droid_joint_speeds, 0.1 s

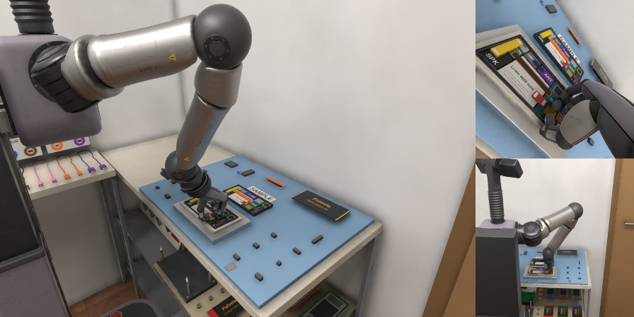R joints 118 49 -3 138 -6 50 -44, 303 -215 37, -11 1 -99, 99 0 -11, 4, tips 15 27 90, 15 49 91, 6 38 53, -8 36 47. Torso joints 795. Base. Camera -28 -756 486, 56 72 -40, 78 -62 -2

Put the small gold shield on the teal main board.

[0.00, 0.00, 0.00, 0.00, 0.00, 0.00, 0.00, 0.98, 0.010, -0.040, 0.010, -0.010, 0.020, 0.010, 0.000, 0.000, 0.000, 0.000, 0.000, 0.000, 0.000, 0.000, 0.000, 0.00]
